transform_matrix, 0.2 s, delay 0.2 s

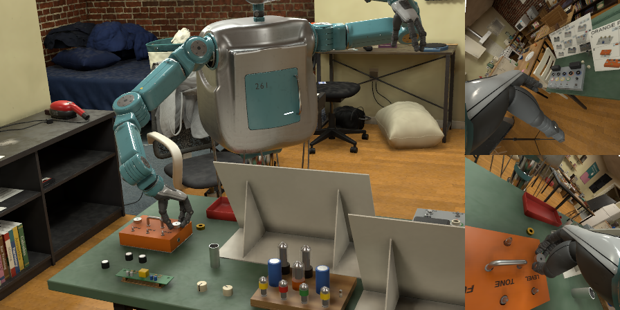R 371 -458 61, 0 1 -100, -8 100 1, 16, tips 15 31 124, 24 62 125, 6 64 125. L 415 315 493, 0 0 -100, -100 0 0, 96, tips 15 12 123, 21 -106 124, 4 -106 125. Base. Camera 1996 -953 807, -88 37 -31, 41 91 -6
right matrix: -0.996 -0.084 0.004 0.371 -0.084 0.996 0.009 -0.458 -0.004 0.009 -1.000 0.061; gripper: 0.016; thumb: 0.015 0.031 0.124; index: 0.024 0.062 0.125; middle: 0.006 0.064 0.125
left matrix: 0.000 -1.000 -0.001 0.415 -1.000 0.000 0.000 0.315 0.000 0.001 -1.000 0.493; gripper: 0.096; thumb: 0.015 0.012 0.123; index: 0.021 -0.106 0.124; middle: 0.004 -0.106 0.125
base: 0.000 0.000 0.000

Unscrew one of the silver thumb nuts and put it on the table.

right matrix: -0.839 -0.545 -0.003 0.372 -0.545 0.839 0.002 -0.457 0.001 0.004 -1.000 0.062; gripper: 0.002; thumb: 0.016 0.042 0.121; index: 0.023 0.057 0.123; middle: 0.006 0.059 0.123
left matrix: 0.000 -1.000 -0.001 0.415 -1.000 0.000 -0.001 0.315 0.001 0.001 -1.000 0.493
